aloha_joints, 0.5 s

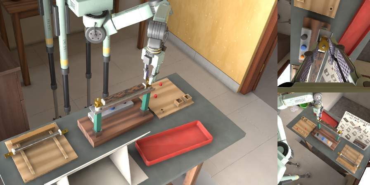R joints -60 118 75 99 60 99 -152, 683 30 270, 0 0 -100, 96 30 0, 25. Torso joints 618. Base. Camera 1525 -690 1166, -58 46 -67, 55 83 10
[-1.055, 2.051, 1.309, 1.732, 1.047, 1.723, -2.652, 0.21, 0.618, 0.000, 0.000, 0.000]

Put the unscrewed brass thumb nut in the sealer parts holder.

[-1.045, 2.094, 1.274, 1.660, 1.009, 1.779, -2.620, 0.16, 0.618, 0.000, 0.000, 0.000]
